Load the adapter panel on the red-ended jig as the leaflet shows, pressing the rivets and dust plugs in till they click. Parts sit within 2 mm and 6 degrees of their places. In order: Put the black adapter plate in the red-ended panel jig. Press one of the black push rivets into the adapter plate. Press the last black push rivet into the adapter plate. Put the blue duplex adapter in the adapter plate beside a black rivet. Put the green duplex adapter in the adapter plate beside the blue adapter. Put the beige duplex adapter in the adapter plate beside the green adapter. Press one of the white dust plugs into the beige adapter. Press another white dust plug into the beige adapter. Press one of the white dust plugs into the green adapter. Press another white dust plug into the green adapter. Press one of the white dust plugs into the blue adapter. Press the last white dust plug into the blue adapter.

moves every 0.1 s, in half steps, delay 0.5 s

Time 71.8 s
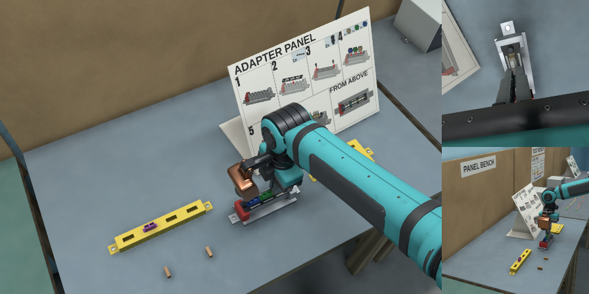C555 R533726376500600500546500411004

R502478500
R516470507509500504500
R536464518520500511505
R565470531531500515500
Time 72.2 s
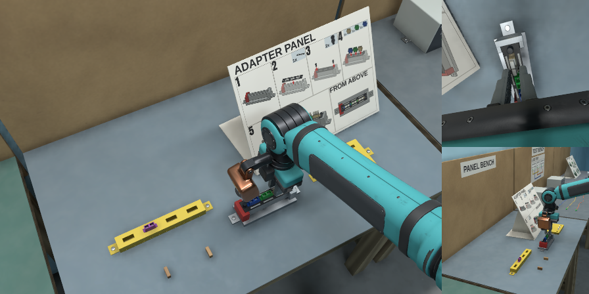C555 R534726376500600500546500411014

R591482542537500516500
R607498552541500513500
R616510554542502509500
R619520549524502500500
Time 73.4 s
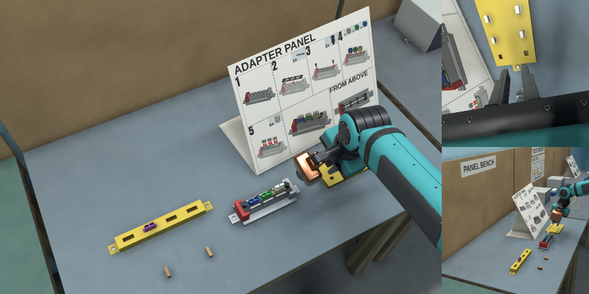C555 R571727393495598520545520413019

hold
hold
R500508498
R500518498
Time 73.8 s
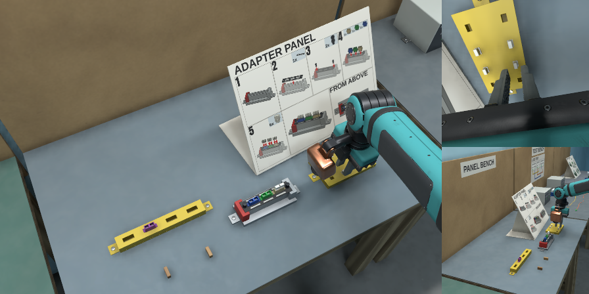C555 R579733394500600500545501411019

R500520498
R500516498
R500508498
hold
hold
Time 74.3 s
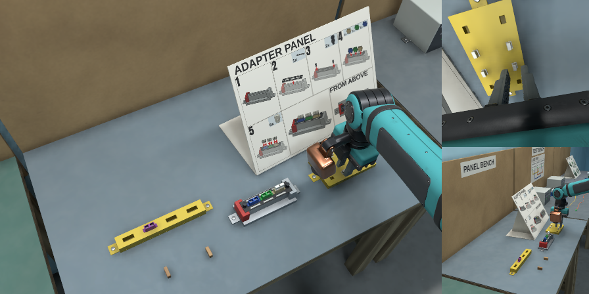C555 R579733394500600500545500411019

R500498498500500500480
hold
hold
hold
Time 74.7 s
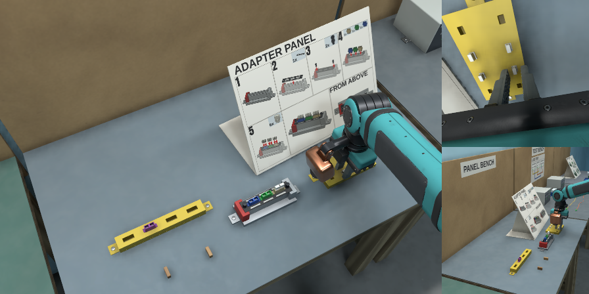C555 R579736394500600500545500411019

hold
hold
R502486498
R497472496
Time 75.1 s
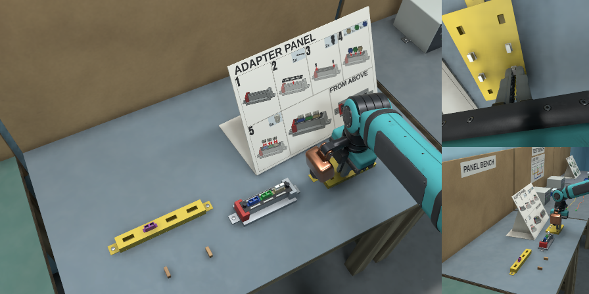C555 R579736394500600500545500411004

R482458491
R463448484
R436444475
R416446464
R403452459
R397456458
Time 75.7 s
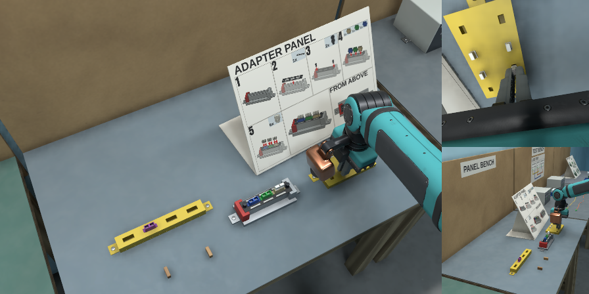C555 R578733394500600500545500411004

R394462456
R392468457
R390476455
R390484455
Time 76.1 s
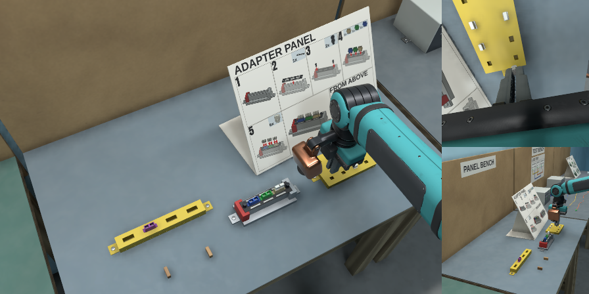C555 R565724389501600500545500411004

R397500458
R410514462
R436526473
R462530483
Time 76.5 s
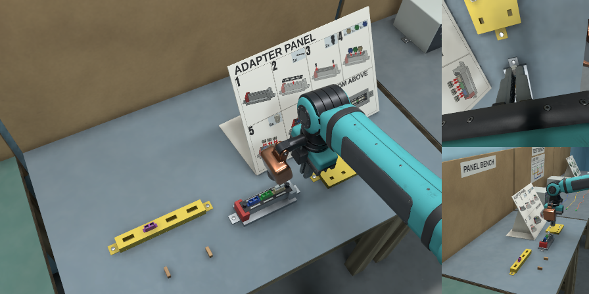C555 R544718380501600500545500411004

R484524493
R495512497
hold
hold
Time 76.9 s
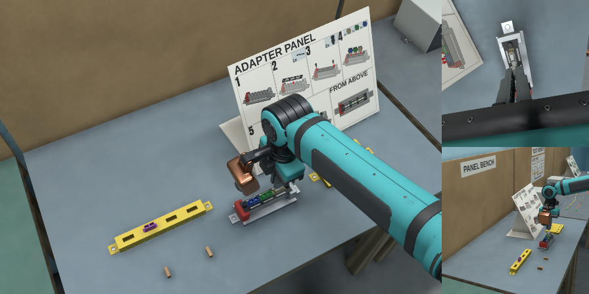C555 R531720375501600500545500411004

hold
hold
hold
hold
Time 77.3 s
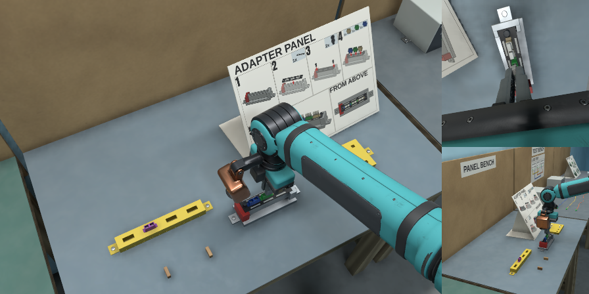C555 R528723374500600500545500411004

R504498497
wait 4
R500498500
R500502500
R500506498
R500510498
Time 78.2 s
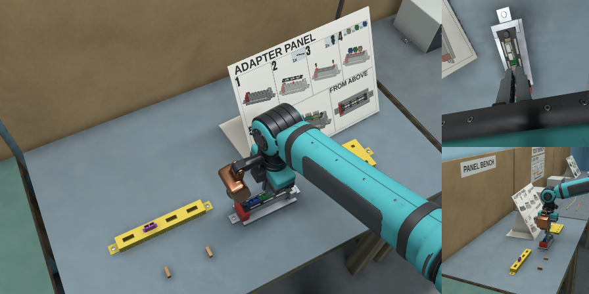C555 R529723374500600500545500411004

R502512498
R502512498
R502512498
R500512500
R500516500
R502516498
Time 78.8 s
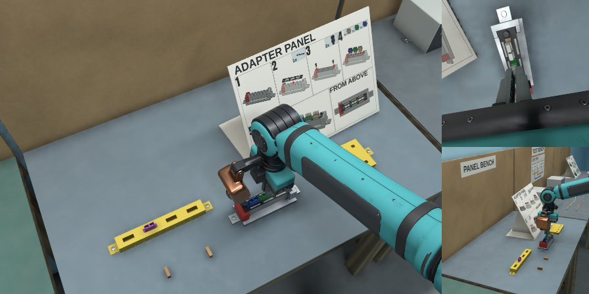C555 R529724374500600500545500411004

R500498500
hold
hold
R502500498
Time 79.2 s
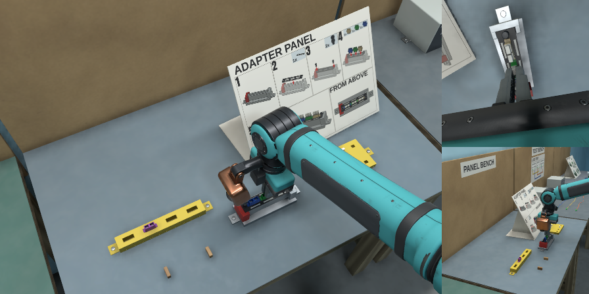C555 R529726374500600500545500411004

hold
hold
R502500498500500500514
R502500498500498500510
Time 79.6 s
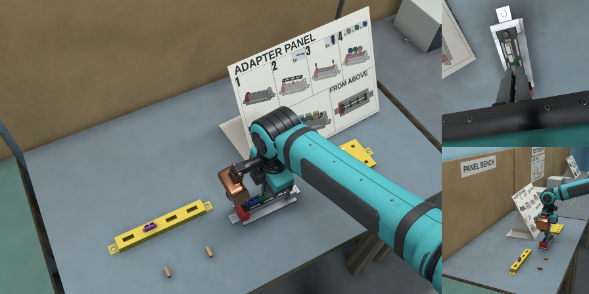C555 R529726374500600500545499411004

hold
hold
hold
R500490500
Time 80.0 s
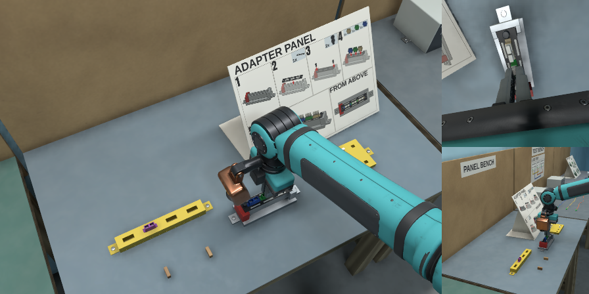C555 R529726374500600500545500411009

R502480500
R517468513509500506500
R536462530521500513505
R565470553532500517500
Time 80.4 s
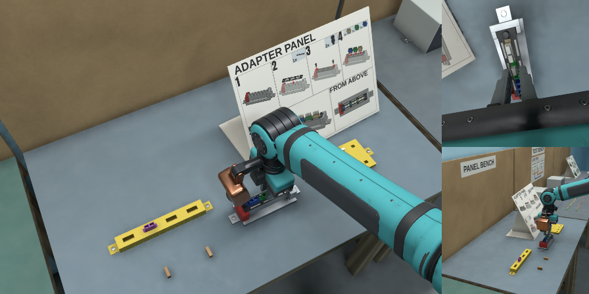C555 R529726374500600500546500411014

R587484574537502516500
R603500587541502513500
R610508592542502509500
R614518587525500502500
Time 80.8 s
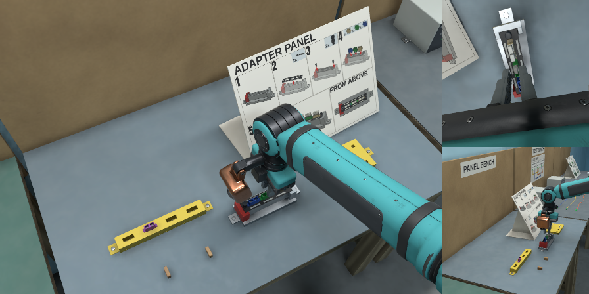C555 R531722376497600504546505411019

R614528579501500492500
R609538572479502486500
R601544561467502484500
R581544544461500485500
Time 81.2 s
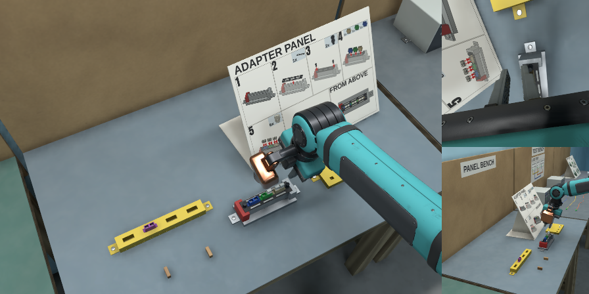C555 R547721390488596526544528415019

R557542524459500487500
R532530510468500490500
hold
hold
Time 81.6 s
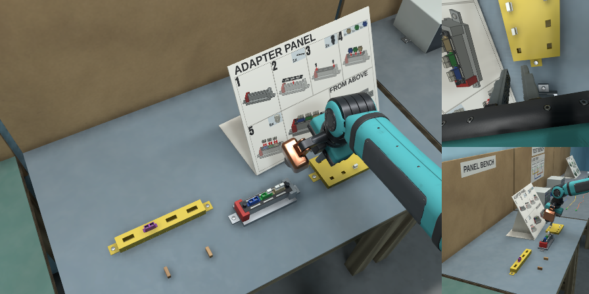C555 R567728404495598517545518412019

hold
hold
hold
hold
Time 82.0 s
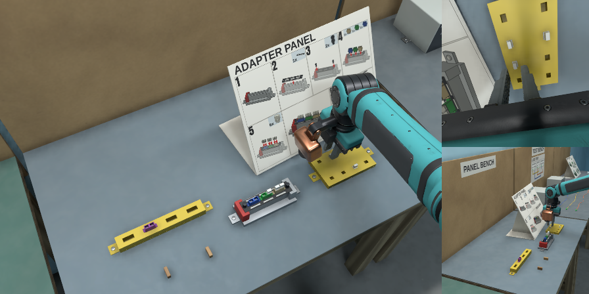C555 R572733407500600500546500411019

hold
R498498498
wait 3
R500506498
R500516498
R500518498
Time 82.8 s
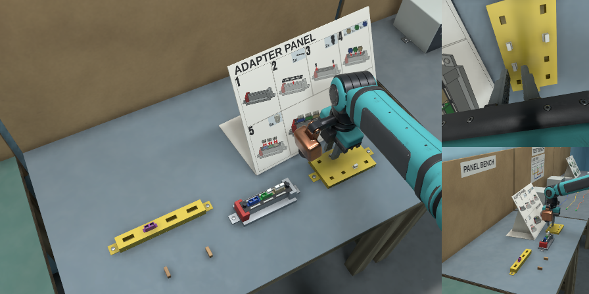C555 R572733407500600500546500411019

R500516498
hold
hold
hold
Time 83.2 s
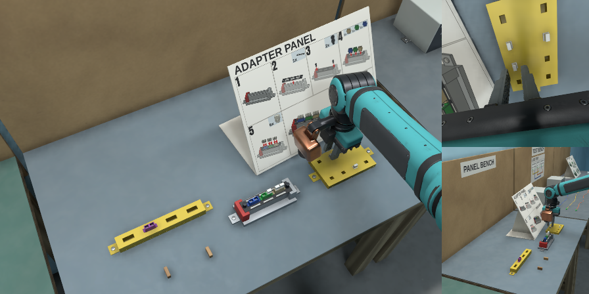C555 R572734407500600500546500411019

R500498498500500500480
hold
hold
hold
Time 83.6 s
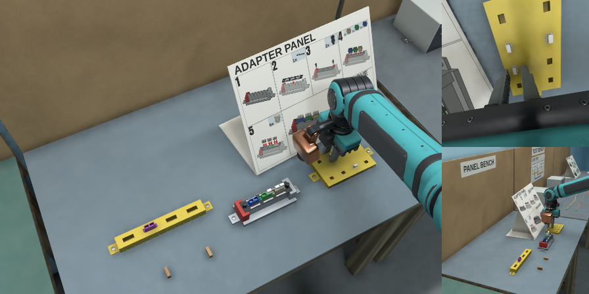C555 R572736407500600500546500411019

hold
hold
R502486498
R497472496
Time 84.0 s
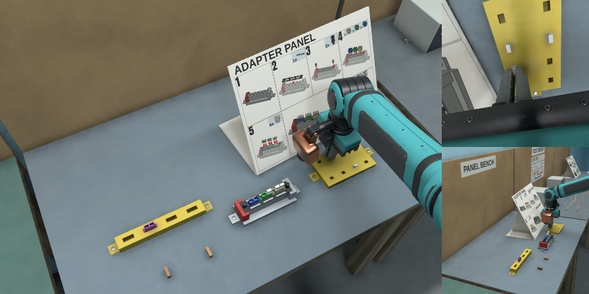C555 R572736407500600500546500411004

R481456483
R455448467
R429444448
R411446435
R399448425
R394452422
R392458420
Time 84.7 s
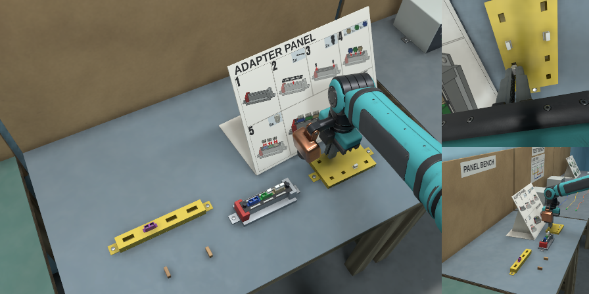C555 R569731405500600500546500411004

R392464418498500502500
R390474419
R392486420
R410508433
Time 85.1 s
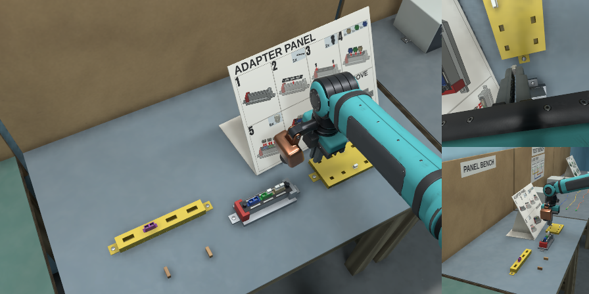C555 R553722393501600501545500411004

R436526451
R464532472
R486528488
R497518496
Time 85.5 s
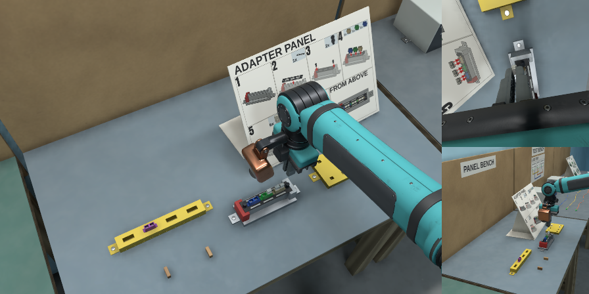C555 R536717380501600500545500411004

hold
R502500498
hold
hold
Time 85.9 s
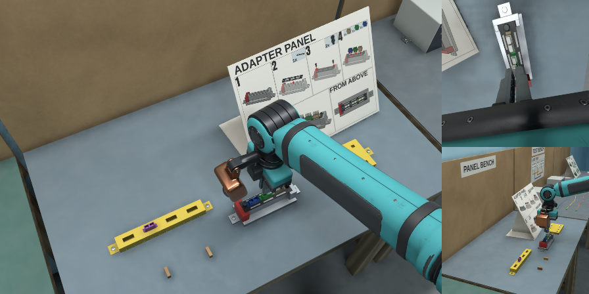C555 R526722372500600500545500411004

hold
hold
R502498500
hold
hold
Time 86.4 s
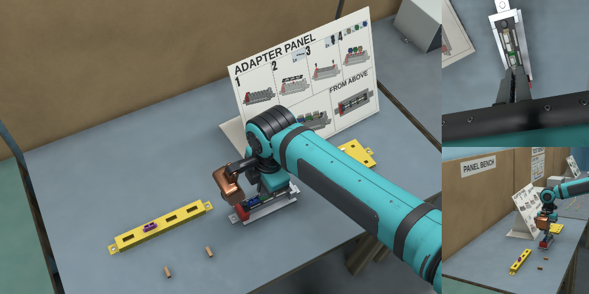C555 R526723372500600500545500411004

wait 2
R502502498
R502506498
R502508498
R502510498
R500512498
R500512498
R500512500
R502514500
R502518500
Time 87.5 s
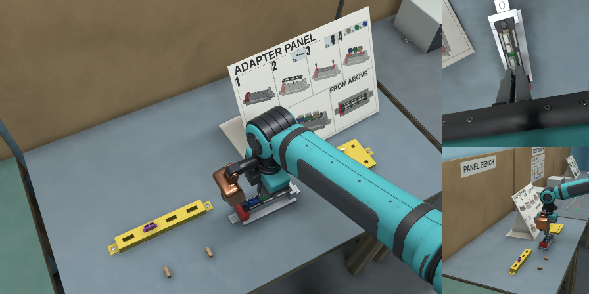C555 R526724372500600500545500411004

hold
R500498500
hold
hold
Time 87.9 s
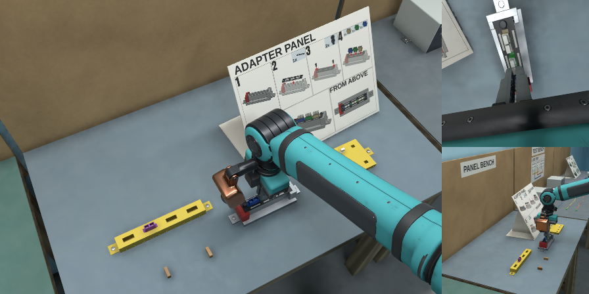C555 R526726372500600500546500411004

R502500498
hold
hold
hold
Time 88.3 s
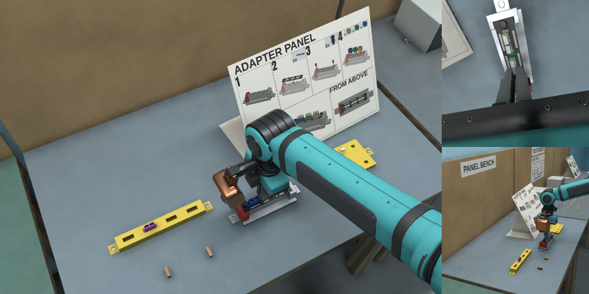C555 R526726372500600500545500411004

R502500498500500500514
R502500498500500500510
R502498498
hold
R502494500
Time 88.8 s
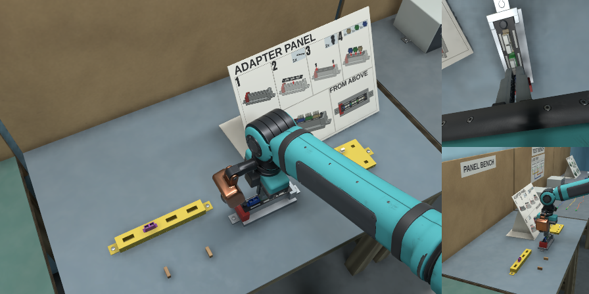C555 R526726372500600500545500411004

R502486500
R506476501502500502500
R527468513514500508500
R552466527525500514505
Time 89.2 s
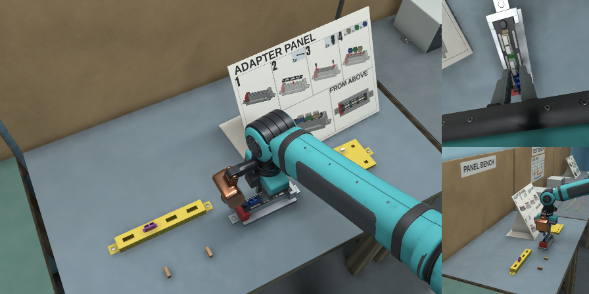C555 R526726372500600500545500411014

R585474541533500516500
R607486554537500516500
R623498559541500513500
R627504560540502507500
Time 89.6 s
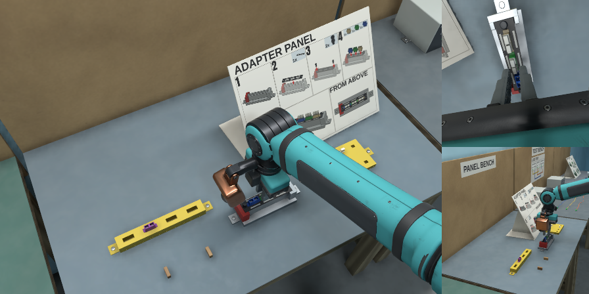C555 R527723373499600502546502411014

R628512558529502501500
R630518554515502493500
R631526549494502487500
R630530543479502484500
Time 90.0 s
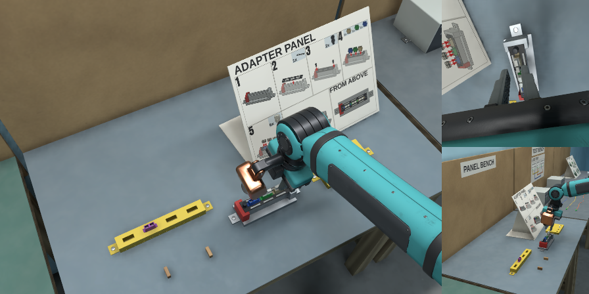C555 R540720380490598519545522413019

R621536539467502484500
R608540533461502487500
R581540520459500489500
R552534509462500493500
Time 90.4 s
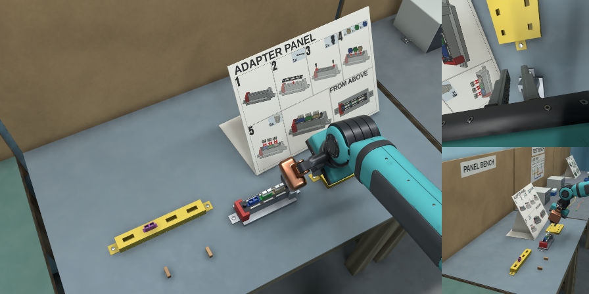C555 R562722391489594533544534417019

R527522501473500495500
hold
R504502497
hold
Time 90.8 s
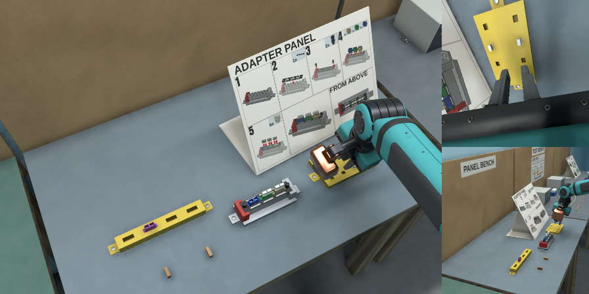C555 R582729398497599515545515412019

hold
hold
hold
hold
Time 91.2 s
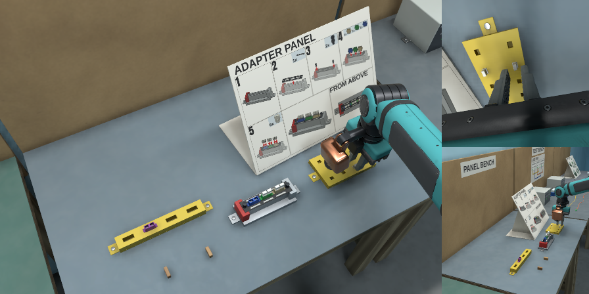C555 R587733398499600500546500411019

hold
R498498498
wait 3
R500506498
R500514498
R502518498
R502516498
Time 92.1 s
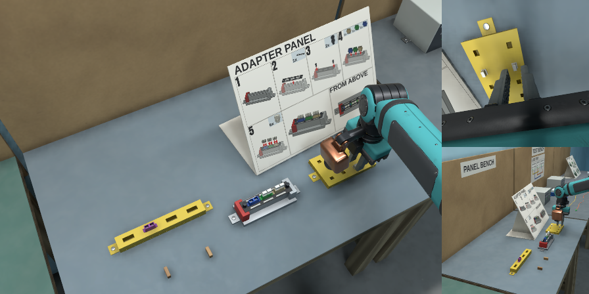C555 R587733398500600500546500411019

hold
hold
hold
R500498498500500500480
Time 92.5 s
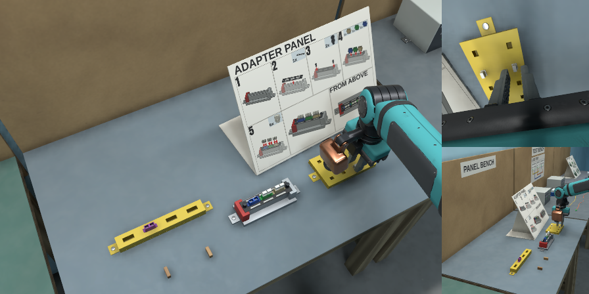C555 R587735398500600500546500411019

hold
hold
hold
hold
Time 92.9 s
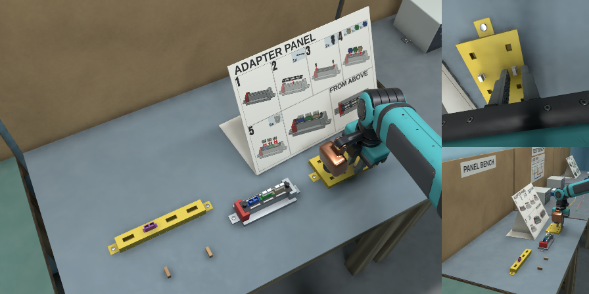C555 R587736398500600500546500411019

hold
R500484498
R495472497
R475458488
R451454478
R423452467
R403452457
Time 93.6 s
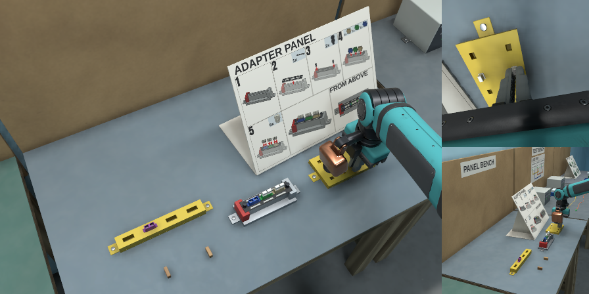C555 R587736398500600500546500411004

R392454453
R387458449
R385464450
R383466448
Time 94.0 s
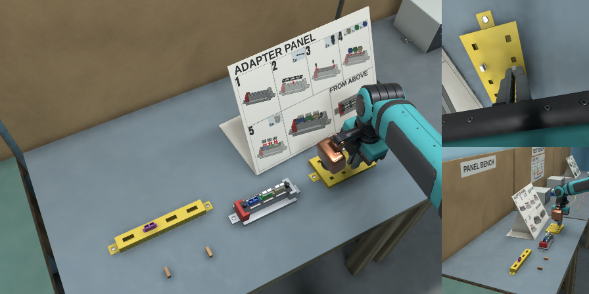C555 R580729395500600500545500411004

R381470449
R381474449
R381482449
R381490449
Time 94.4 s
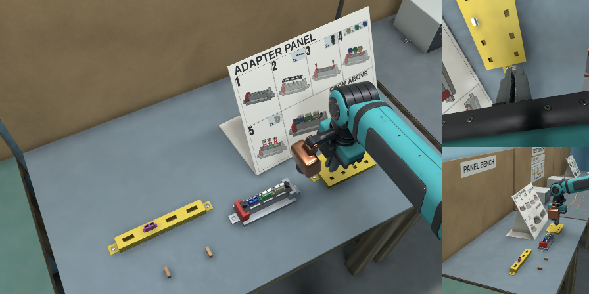C555 R563722388501600500545500411004

R387504451
R401518457
R429530468
R458534479
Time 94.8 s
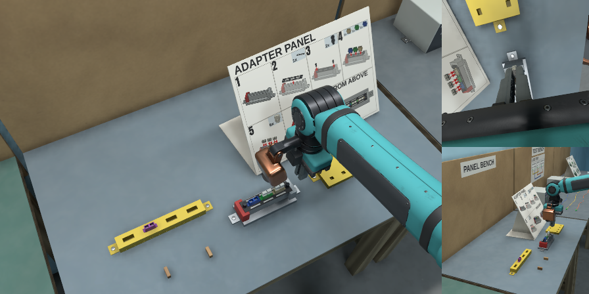C555 R543718379501600500545500411004

R482526489
hold
hold
hold
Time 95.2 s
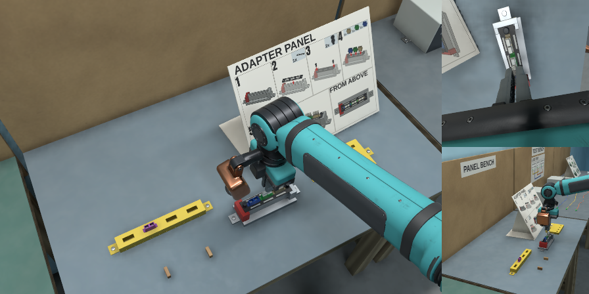C555 R523719371501600500545500411004

hold
hold
R502498500
R504498499
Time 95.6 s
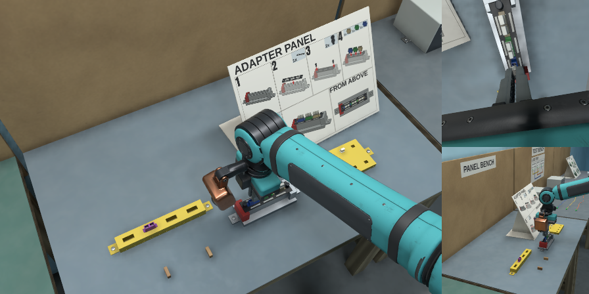C555 R520723370500600500546500411004

hold
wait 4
R502502498
R502506498
R500510500
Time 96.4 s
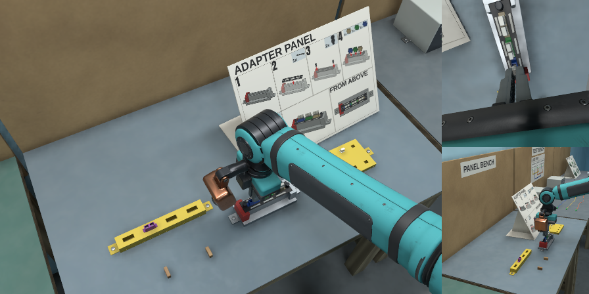C555 R521723370500600500546500411004

R500512500
R502512500
R502512498
R502512498
R502516498
R502516498
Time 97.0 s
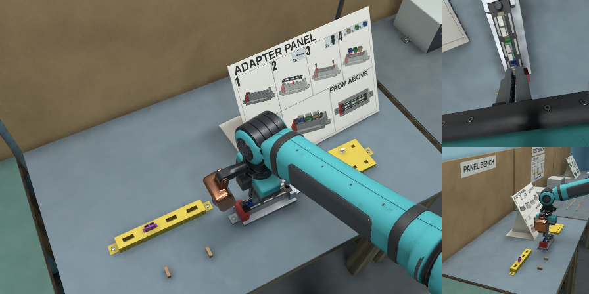C555 R521725370500600500546500411004

hold
R500498498
hold
hold
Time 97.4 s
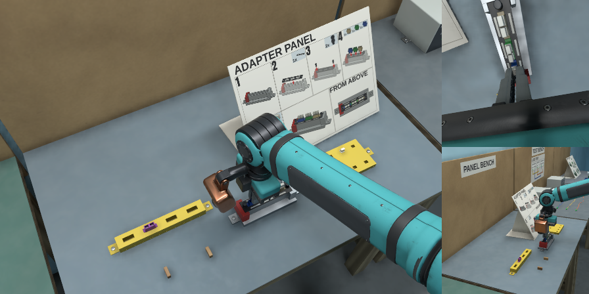C555 R521726370500600500546500411004

hold
hold
hold
hold
R502500498500500500514
